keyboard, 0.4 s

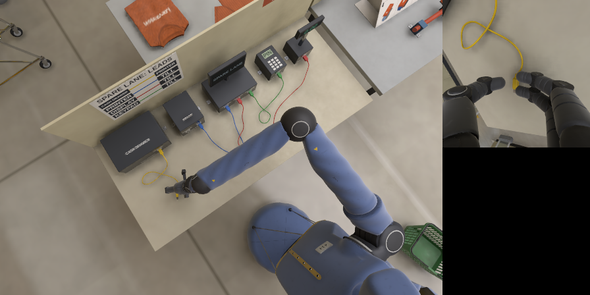R -216 1296 -3, -40 91 -10, 91 41 9, 19, tips 0 -32 166, 15 9 167, -15 9 166. Base. Camera 1339, 1 99 17, 100 -1 0

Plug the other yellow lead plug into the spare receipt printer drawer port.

> x11 thumb 0 -1 2 index 0 -9 1 middle 0 -9 1
